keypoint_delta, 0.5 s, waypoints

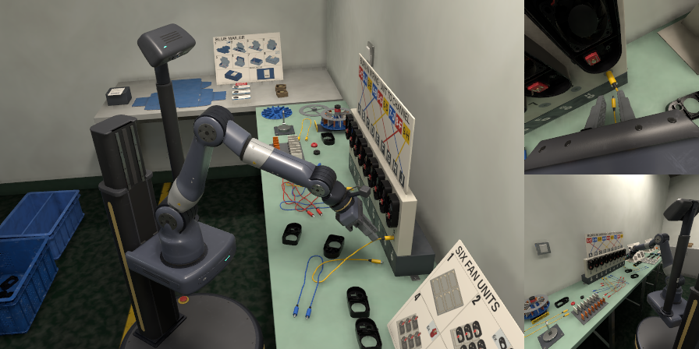R 265 835 1093, 65 76 -10, -16 0 -99, 23. Base. Camera 956, -3 49 87, 100 6 0

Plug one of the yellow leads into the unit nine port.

R505553529502500472488500476 B500500500
